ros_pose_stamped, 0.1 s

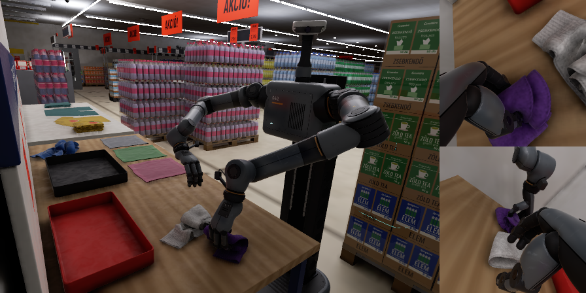R 507 -126 102, 7 33 -94, 18 92 34, 50, tips 17 13 123, 27 80 125, 6 80 125, -16 80 121. L 572 146 33, -32 -7 -95, -92 -22 32, 13, tips 17 -35 122, 25 -65 124, 6 -66 125, -14 -61 121. Base. Camera 1026 654 537, -61 -74 -29, -78 63 4
right_pose: {position: {x: 0.5072, y: -0.1262, z: 0.1018}, orientation: {x: 0.096, y: 0.981, z: 0.170, w: 0.017}}
right_gripper: {position: 0.0501}
right_thumb: {thumb_x: 0.0166, thumb_y: 0.0134, thumb_z: 0.1233}
right_index: {index_x: 0.0266, index_y: 0.0798, index_z: 0.1246}
right_middle: {middle_x: 0.0056, middle_y: 0.0802, middle_z: 0.1246}
right_ring: {ring_x: -0.0155, ring_y: 0.0800, ring_z: 0.1209}
left_pose: {position: {x: 0.5716, y: 0.1455, z: 0.0327}, orientation: {x: 0.774, y: -0.612, z: -0.103, w: 0.128}}
left_gripper: {position: 0.0133}
left_thumb: {thumb_x: 0.0171, thumb_y: -0.0354, thumb_z: 0.1219}
left_index: {index_x: 0.0252, index_y: -0.0649, index_z: 0.1240}
left_middle: {middle_x: 0.0056, middle_y: -0.0655, middle_z: 0.1245}
left_ring: {ring_x: -0.0138, ring_y: -0.0610, ring_z: 0.1206}
base: {forward: 0.0000, left: 0.0000, turn_left: 0.000}

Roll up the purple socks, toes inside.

right_pose: {position: {x: 0.5075, y: -0.1263, z: 0.1015}, orientation: {x: 0.096, y: 0.981, z: 0.170, w: 0.017}}
right_gripper: {position: 0.0505}
right_thumb: {thumb_x: 0.0166, thumb_y: 0.0131, thumb_z: 0.1233}
right_index: {index_x: 0.0262, index_y: 0.0801, index_z: 0.1246}
right_middle: {middle_x: 0.0056, middle_y: 0.0803, middle_z: 0.1246}
right_ring: {ring_x: -0.0152, ring_y: 0.0802, ring_z: 0.1209}
left_pose: {position: {x: 0.5746, y: 0.1456, z: 0.0314}, orientation: {x: 0.776, y: -0.614, z: -0.089, w: 0.112}}
left_gripper: {position: 0.0002}
left_thumb: {thumb_x: 0.0171, thumb_y: -0.0364, thumb_z: 0.1219}
left_index: {index_x: 0.0251, index_y: -0.0629, index_z: 0.1240}
left_middle: {middle_x: 0.0056, middle_y: -0.0645, middle_z: 0.1245}
left_ring: {ring_x: -0.0138, ring_y: -0.0620, ring_z: 0.1206}
